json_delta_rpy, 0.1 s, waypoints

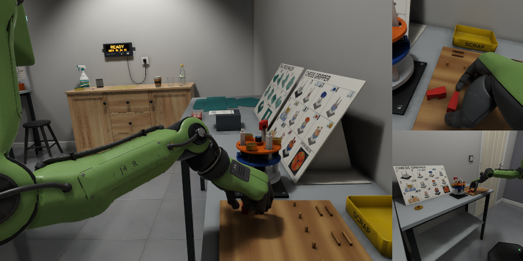R 442 -313 32, 31 24 -92, 62 -79 0, 28, tips 15 17 124, 16 77 126, 6 44 73, -10 41 65. Base. Camera 55 -676 352, 56 78 -27, 81 -59 -5

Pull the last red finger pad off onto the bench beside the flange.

{"arm": {"position": {"x": 0.7, "y": 0.5, "z": 22.9}, "rotation": {"roll": -0.3, "pitch": -0.3, "yaw": 0.8}, "grip": 0.31, "thumb": {"thumb_x": 0.1, "thumb_y": 0.0, "thumb_z": 0.0}, "index": {"index_x": 0.1, "index_y": 0.8, "index_z": 0.1}, "middle": {"middle_x": 0.0, "middle_y": -0.3, "middle_z": 0.7}, "ring": {"ring_x": 0.0, "ring_y": -0.4, "ring_z": 1.5}}}
